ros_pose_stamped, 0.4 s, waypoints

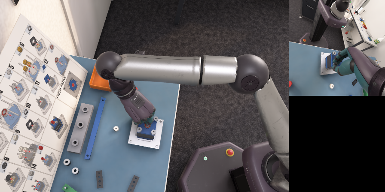R 472 -277 108, 1 0 -100, -60 80 -1, 7, tips 15 35 125, 23 57 125, 6 57 125, -10 43 56, -22 42 51. Base. Camera 584 14 925, -15 -40 -91, -97 24 6
pose: {position: {x: 0.4724, y: -0.2771, z: 0.1081}, orientation: {x: -0.319, y: 0.948, z: -0.004, w: 0.005}}
gripper: {position: 0.0070}
thumb: {thumb_x: 0.0150, thumb_y: 0.0351, thumb_z: 0.1245}
index: {index_x: 0.0235, index_y: 0.0575, index_z: 0.1252}
middle: {middle_x: 0.0057, middle_y: 0.0569, middle_z: 0.1255}
ring: {ring_x: -0.0102, ring_y: 0.0425, ring_z: 0.0562}
little: {little_x: -0.0219, little_y: 0.0417, little_z: 0.0510}
base: {forward: 0.0000, left: 0.0000, turn_left: 0.000}

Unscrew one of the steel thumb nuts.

pose: {position: {x: 0.4724, y: -0.2776, z: 0.1145}, orientation: {x: -0.360, y: 0.933, z: 0.002, w: -0.002}}
gripper: {position: 0.0113}
thumb: {thumb_x: 0.0149, thumb_y: 0.0318, thumb_z: 0.1245}
index: {index_x: 0.0236, index_y: 0.0605, index_z: 0.1252}
middle: {middle_x: 0.0057, middle_y: 0.0601, middle_z: 0.1255}
ring: {ring_x: -0.0105, ring_y: 0.0420, ring_z: 0.0559}
little: {little_x: -0.0214, little_y: 0.0417, little_z: 0.0509}
base: {forward: -0.0001, left: 0.0000, turn_left: 0.000}
